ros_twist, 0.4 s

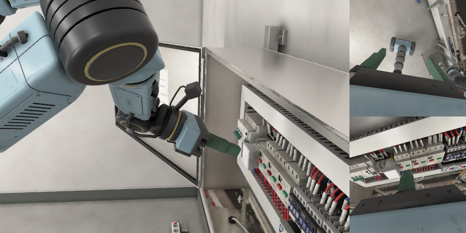R 462 -447 1288, 64 -64 -42, -71 -71 0, 0. L 421 -21 1418, 0 0 -100, 0 -100 0, 110. Camera -61 -752 1548, 71 63 -30, 66 -75 0

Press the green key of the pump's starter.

right_twist: {linear: {x: 0.030, y: -0.031, z: -0.062}, angular: {x: 0.00, y: 0.00, z: 0.00}}
right_gripper: {position: 0.000}
left_twist: {linear: {x: 0.000, y: 0.000, z: 0.000}, angular: {x: 0.00, y: 0.00, z: 0.00}}
left_gripper: {position: 0.110}
